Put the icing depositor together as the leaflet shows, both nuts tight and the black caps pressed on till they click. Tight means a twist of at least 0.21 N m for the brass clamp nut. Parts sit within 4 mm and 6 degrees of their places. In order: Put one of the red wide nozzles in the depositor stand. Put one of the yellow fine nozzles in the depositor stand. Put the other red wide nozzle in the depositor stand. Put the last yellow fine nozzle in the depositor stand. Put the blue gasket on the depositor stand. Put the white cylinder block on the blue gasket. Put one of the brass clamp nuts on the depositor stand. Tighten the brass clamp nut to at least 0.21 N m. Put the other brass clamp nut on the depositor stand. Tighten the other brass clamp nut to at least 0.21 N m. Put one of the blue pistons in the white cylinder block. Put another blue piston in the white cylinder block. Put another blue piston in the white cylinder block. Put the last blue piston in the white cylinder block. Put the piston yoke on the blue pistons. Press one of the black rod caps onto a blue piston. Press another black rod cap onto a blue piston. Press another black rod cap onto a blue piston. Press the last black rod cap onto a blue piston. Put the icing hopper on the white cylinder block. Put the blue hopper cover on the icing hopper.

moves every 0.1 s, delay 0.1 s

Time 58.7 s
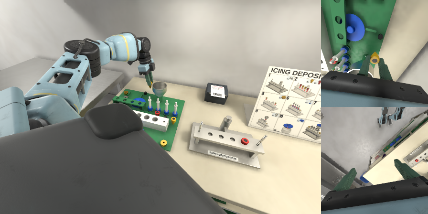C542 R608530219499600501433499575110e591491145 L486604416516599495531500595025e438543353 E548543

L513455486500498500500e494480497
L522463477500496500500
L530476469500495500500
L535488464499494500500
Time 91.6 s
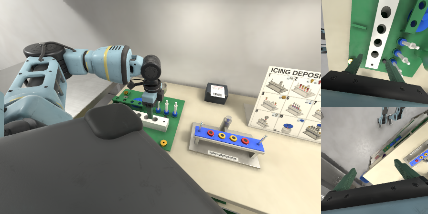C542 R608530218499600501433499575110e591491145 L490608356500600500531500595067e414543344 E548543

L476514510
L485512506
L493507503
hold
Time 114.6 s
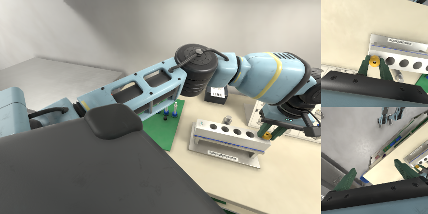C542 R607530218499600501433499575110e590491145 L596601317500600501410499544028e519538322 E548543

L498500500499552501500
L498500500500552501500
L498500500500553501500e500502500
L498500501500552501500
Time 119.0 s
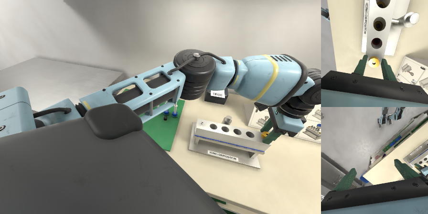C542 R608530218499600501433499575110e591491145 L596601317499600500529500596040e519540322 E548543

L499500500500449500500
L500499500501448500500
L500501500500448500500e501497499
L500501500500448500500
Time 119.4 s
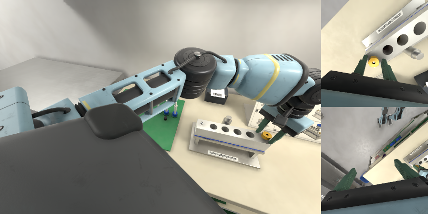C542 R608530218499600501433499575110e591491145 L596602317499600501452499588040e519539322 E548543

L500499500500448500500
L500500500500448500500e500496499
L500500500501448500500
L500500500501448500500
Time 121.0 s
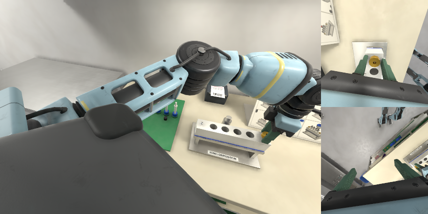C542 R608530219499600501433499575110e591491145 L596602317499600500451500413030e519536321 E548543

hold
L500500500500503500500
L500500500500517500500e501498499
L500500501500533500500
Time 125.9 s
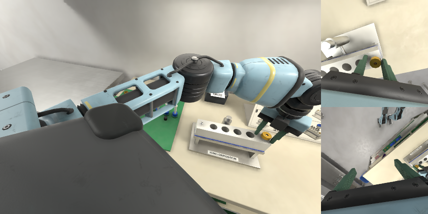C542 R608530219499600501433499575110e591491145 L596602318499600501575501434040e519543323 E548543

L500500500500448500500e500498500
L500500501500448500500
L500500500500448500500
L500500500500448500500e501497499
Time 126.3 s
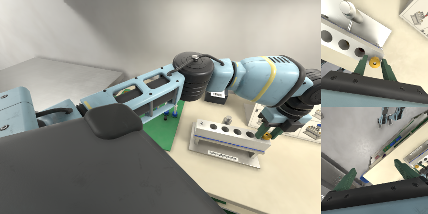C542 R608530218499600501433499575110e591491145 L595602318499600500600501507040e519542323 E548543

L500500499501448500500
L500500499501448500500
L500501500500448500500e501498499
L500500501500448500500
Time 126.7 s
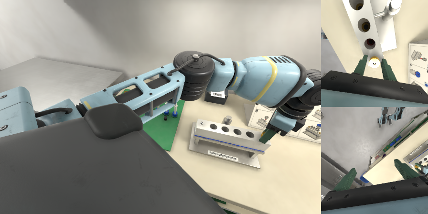C542 R608530219499600501433499575110e591491145 L596602317499600501564500576040e519541322 E548543

L500499500500448500500
L500500500500448500500e500497499
L500500500500449500500
L500500500500449500500
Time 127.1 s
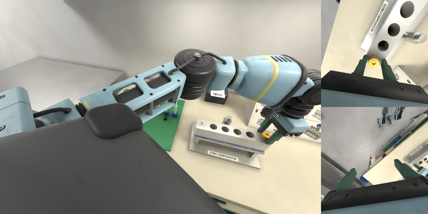C542 R608530219499600501433499575110e591491145 L596602318499600500490500600040e519540322 E548543

L500501500500448500500e500497500
L500500500501448500500
L500499500501448500500
L500499500500448500500e500496499
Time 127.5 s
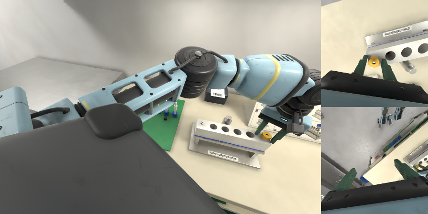C542 R608530218499600501433499575110e591491145 L595602317499600501422499562040e519539322 E548543

L500500500500448500500
L500500500500448500500
L500501500500448500500e500496499
L500500500501448500500
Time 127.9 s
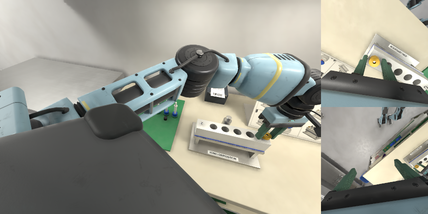C542 R608530218499600501433499575110e591491145 L595602318499600500403499477040e519537321 E548543

L500500499501449500500
L500500499500450500500
L500500500500462500500e500496499
L500500500500475500500
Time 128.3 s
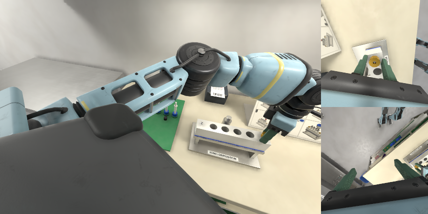C542 R608530218499600501433499575110e590491145 L595602317499600500441499419040e519536321 E548543

L500500500500487500500
hold
hold
L500500500500500500476
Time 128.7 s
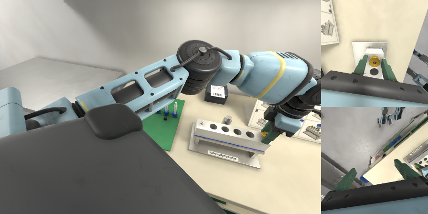C542 R608529218499600501433499575110e590491145 L595602317499600500451499413040e519535321 E548543

hold
hold
hold
L500500500501503499500
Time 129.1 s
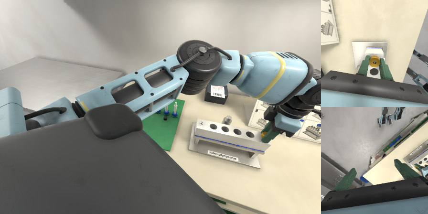C542 R608530218499600501433499575110e590491145 L595602317499600500451499413028e519536321 E548543

L500500500500517499500
L500500500500533500500
L500500500500543500500e500502500
L500500500500549500500
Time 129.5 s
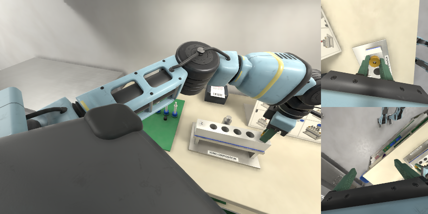C542 R608530218499600501433499575110e590491145 L595602317499600500424500435028e519536321 E548543

L500500500500552500500
L500500500499552500500e500503500
L499500500499552501500
L499500500500552501500
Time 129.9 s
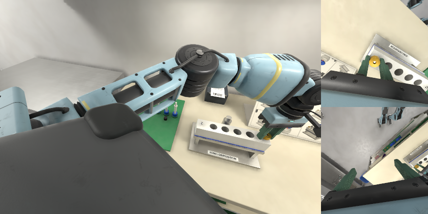C542 R608530219499600501433499575110e591491145 L596602318500600500400500508028e519538322 E548543

L499500500500552501500
L499500500500552501500e500501500
L498500500500551501500
L498500500500552501500
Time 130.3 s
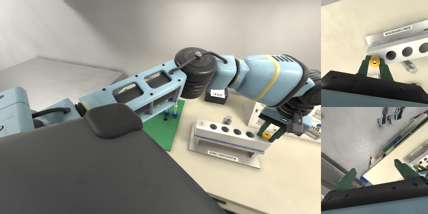C542 R608530219499600501433499575110e590491145 L596602317500600501444500583028e519540322 E548543

L498500500500553501500e500501500
L498500501500552501500
L498500501500552501500
L498500501500552501500
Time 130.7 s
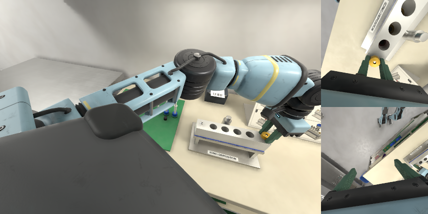C542 R608530219499600501433499575110e590491145 L596602317500600500511500599028e519540322 E548543

L498500502500552501500e500500500
L498500502500552501500
L498500502500551501500
L498500502500551501500e500501500
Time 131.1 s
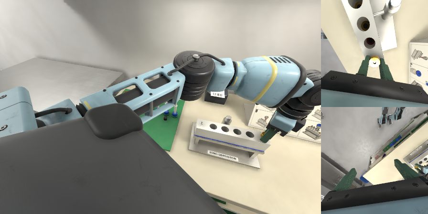C542 R608530219499600501433499575110e590491145 L596602317500600500579500561028e519541322 E548543

L498500502500552501500
L498500503500552501500
L499500503500552501500e500501499
L499500503500552501500
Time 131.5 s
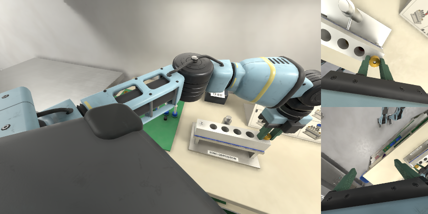C542 R608530219499600501433499575110e590491145 L596602317500600500599500486028e518543323 E548543

L499500503500551501500
L499500503500551501500e500500500
L500500503500552500500
L500500502500550500500
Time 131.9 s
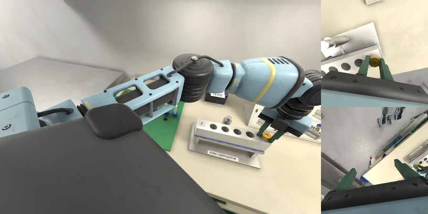C542 R608530218499600501433499575110e591491145 L595602317499600500551500414028e518543323 E548543

L500500502500538500500
L500500502500526500500
L500500502500513500500e500497499
hold
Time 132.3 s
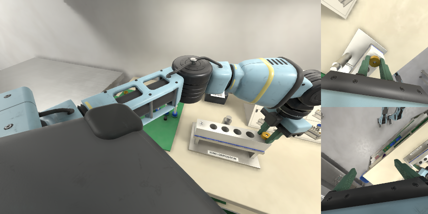C542 R608530218499600501433499575110e591491145 L595602317499600500512500401028e518544323 E548543

hold
hold
L500500502500499500515
L500500502500499500512
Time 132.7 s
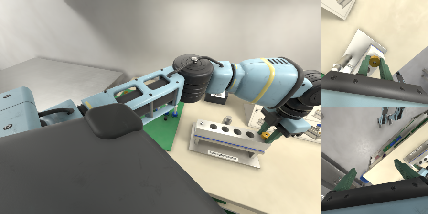C542 R608530219499600501433499575110e591491145 L596602317499600500511500401028e519543323 E548543

hold
L500500499500500500500
L500500499500492500500
L501500500500476500500
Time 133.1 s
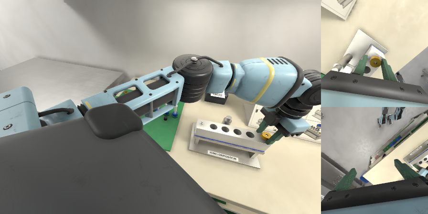C542 R608530219499600501433499575110e591491145 L596602318499600500516500401040e519543323 E548543

L501500500500463500500
L500500500501455500500e500497500
L499500500501452500500
L500500500500450500500
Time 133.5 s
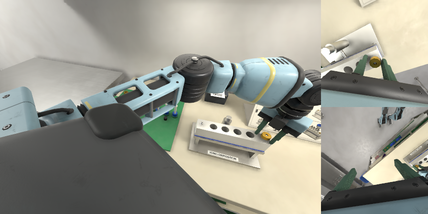C542 R608530219499600501433499575110e591491145 L596602317499600501565501424040e519543322 E548543

L500500500500450500500e500498499
L500500500500450500500
L500500500501450500500
L500501500500451500500e501497499
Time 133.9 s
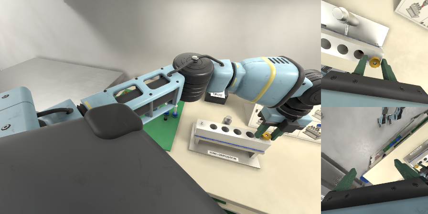C542 R608530219499600501433499575110e591491145 L596602318499600500600501491040e519542323 E548543

L500500500500451500500
L500500500501450500500
L500501499500450500500
L500500500500450500500e500497500
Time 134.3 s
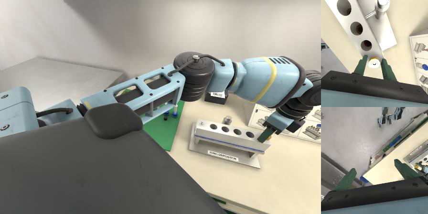C542 R608530219499600501433499575110e591491145 L596603317499600501578500562040e519542322 E548543

L500500501500450500500
L500500500500450500500
L500500500500450500500e500497499
L500500500500450500500
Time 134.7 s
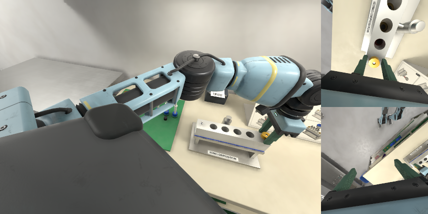C542 R608530219499600501433499575110e591491145 L596602317500600500513500599040e519541322 E548543

L500500500500451500500
L500500500500451500500e501497499
L500500501500451500500
L500500500501450500500
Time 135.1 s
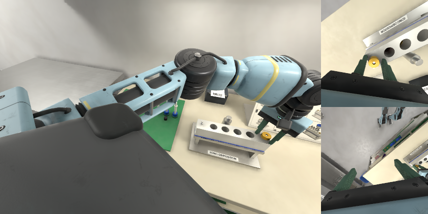C542 R608530219499600501433499575110e591491145 L596602318499600500441500581040e519540322 E548543

L500500500500450500500e501496499
L500500500500451500500
L500500500501450500500
L500500499500450500500
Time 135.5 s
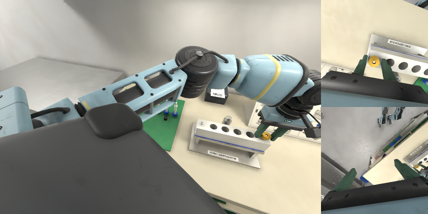C542 R608530219499600501433499575110e591491145 L596603318499600500402499518040e519539322 E548543

L500500500500457500500e500495499
L500500501500469500500
L500500501500482500500
L500500500500493500500
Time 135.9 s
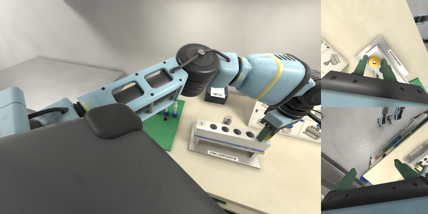C542 R608530219499600501433499575110e591491145 L596602318499600500408499462040e519537321 E548543

hold
hold
L500500500500500500476
hold
hold
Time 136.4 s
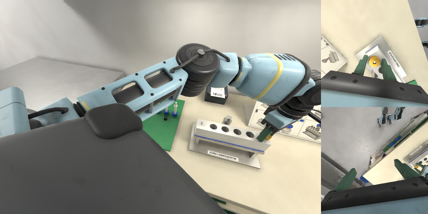C542 R608530219499600501433499575110e591491145 L596602318499600500409499458033e519537321 E548543

hold
L500500500500510500500
L500500500500526500500
L500500500500539500500
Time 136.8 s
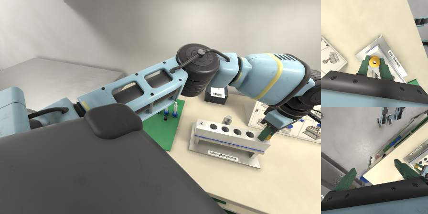C542 R608530219499600501433499575110e591491145 L596602318499600500407499464028e519537321 E548543

L499500500500548500500e500501501
L499500500500552500500
L499500500500553500500
L499500500499553500500
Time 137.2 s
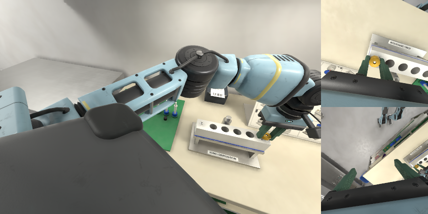C542 R608530219499600501433499575110e590491145 L596602318499600501409499541028e519539322 E548543

L499500500499552500500e500501501
L498500500500552500500
L498500500500553500500
L498500501500553501500
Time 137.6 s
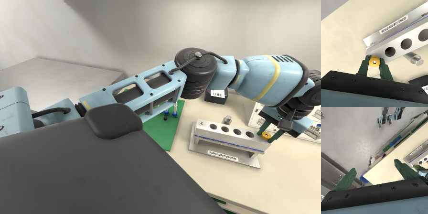C542 R608530218499600501433499575110e590491145 L596602317500600501467499594028e518540322 E548543

L498500501500553501500e500501500
L498500501500553501500
L498500502500552501500
L498500502500552501500e500501500
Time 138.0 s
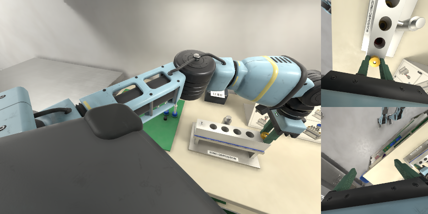C542 R608530218499600501433499575110e590491145 L596602317500600500537500593028e519541322 E548543

L498500502500552501500
L498500502500553501500
L498500503500552501500e500500500
L498501503500552501500
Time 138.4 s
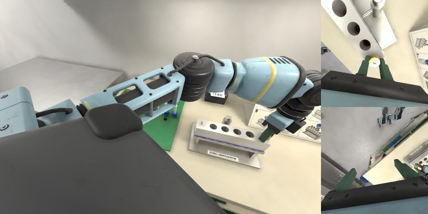C542 R608530218499600501433499575110e590491145 L596602317500600500593500538028e519542323 E548543

L499501503500553501500
L499501503500546501500
L499501503500533500500e500499500
L499501502500520500500
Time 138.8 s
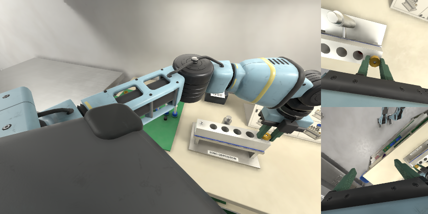C542 R608530219499600501433499575110e591491145 L596602317500600500591500459029e519543323 E548543

hold
hold
hold
L499501501500501501514
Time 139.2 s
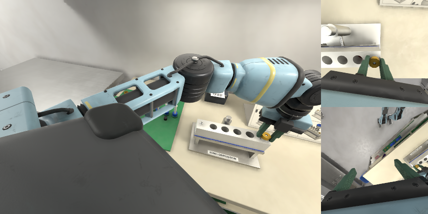C542 R608530219499600501433499575110e591491145 L596603317500600500586500448029e519543323 E548543

L499501501500501501512
hold
hold
hold
hold
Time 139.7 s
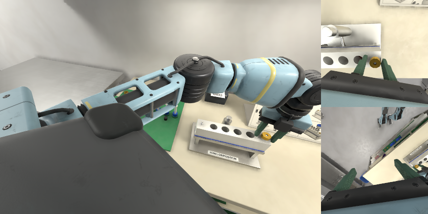C542 R608530219499600501433499575110e591491145 L596603318499600500585501447040e519543322 E548543

L500489499
L497479501501499500500
L485479510501495500500
L472487519500491500500
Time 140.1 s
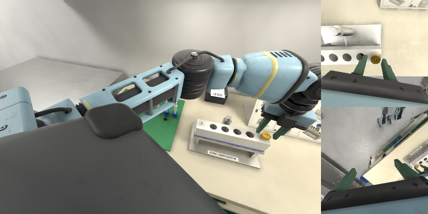C542 R608530219499600501433499575110e590491145 L594597318499600501586501449041e518541323 E548543

L463493527500488501500e466490533
L459498529501487502500
L457499529501487501500
L457500529501487501504
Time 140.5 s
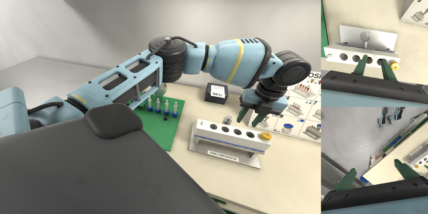C543 R608530218499600501433499575110e591491145 L578594329498600502594503465041e504536336 E548543

L457501530501487502500e460495522
L457501530501487502497
L457500530501486501500
L457502529501486501500
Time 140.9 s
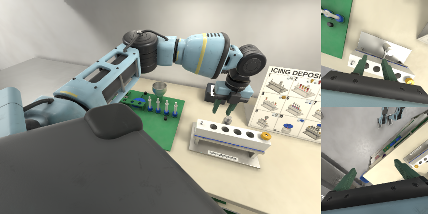C542 R608530219499600501433499575110e591491145 L556594344496600503599505488042e481535349 E548543

L457502529501487501500
L457501529501487502500e461499509
L458501529501487502500e462498506
L458501529501487501504e462502505
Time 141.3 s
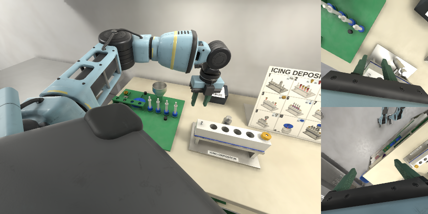C542 R608530218499600501433499575110e591491145 L539595356494600503600506506042e467536352 E548543

L457501530502487501500e462502503
L457502529502487501500e463503501
L458500529502487501500e466503499
L457502529501487501500e468504498
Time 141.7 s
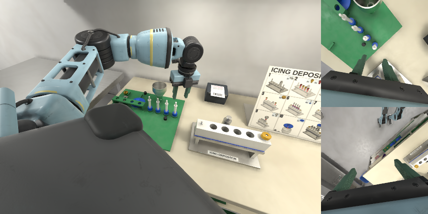C542 R608529218499600501433499575110e590491145 L520595369492600505596506526046e450536353 E548543

L457502529501487501500e468504496
L457502530502486501500e470504495
L458501529502487501503
L458502529502487501500
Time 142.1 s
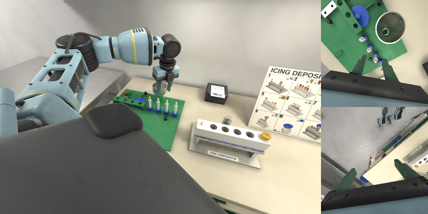C542 R608530219499600501433499575110e591491145 L502596382490599505589507545046e436539352 E548543

L458501529503487500497
L457501529502487501500
L457501529502487501500
L458502529503487500500
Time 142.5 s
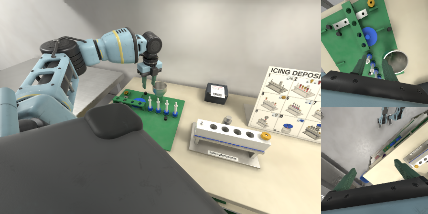C542 R608530219499600501433499575110e591491145 L480597397488599506576506565045e423542348 E548543

L458504529503487500500
L458505529502487501500
L459508529503487501500e493500497
L459513528503487501504
